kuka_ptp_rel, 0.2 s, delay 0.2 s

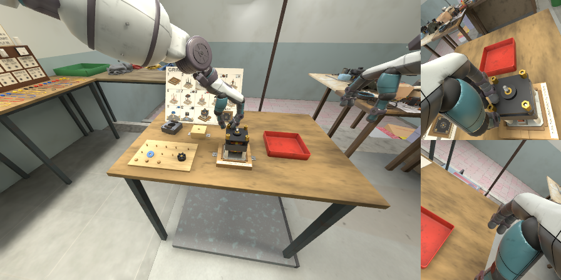R joints -12 105 64 108 83 -70 37, 726 -449 220, -1 0 -100, 100 -5 -1, 90, tips 22 3 153, 34 113 155, 9 113 154. L joints 167 27 -133 103 143 -31 -28, 729 -27 140, -1 0 -100, -35 94 1, 16, tips 22 -39 153, 33 -76 155, 9 -76 155. Torso joints 278. Base. Head 4 38. Camera 264 6 419, 79 6 -61, 7 -100 0

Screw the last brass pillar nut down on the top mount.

R: PTP_REL {A1 0.14, A2 -0.30, A3 0.08, A4 0.05, A5 0.08, A6 -0.07, A7 -0.22}
R: GRIP(90.2)
L: PTP_REL {A1 0.36, A2 0.28, A3 1.33, A4 2.41, A5 -16.34, A6 -0.69, A7 22.91}
L: GRIP(16.4)
